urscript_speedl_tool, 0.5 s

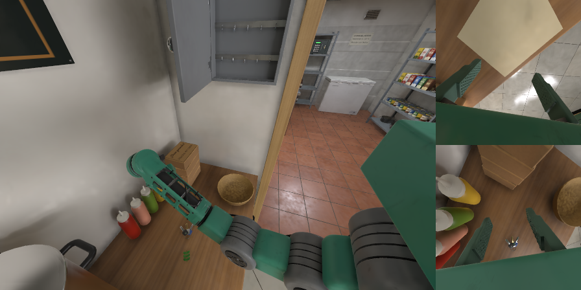R -211 541 446, 12 91 40, 90 -27 34, 66. L -32 628 -68, 0 100 0, 97 0 22, 104. Base. Head -70 35. Camera 721, 0 58 81, 100 0 0

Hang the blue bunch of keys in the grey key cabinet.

speedl(in_tool([-0.289, -0.016, 0.049, 0.38, -0.62, 0.48]), a=5) # right
rq_move(92) # right
speedl(in_tool([0.000, 0.000, 0.000, 0.00, 0.00, 0.00]), a=5) # left
rq_move(0) # left
set_base([0.000, 0.000, 0.000])
set_head([0.00, 0.00])
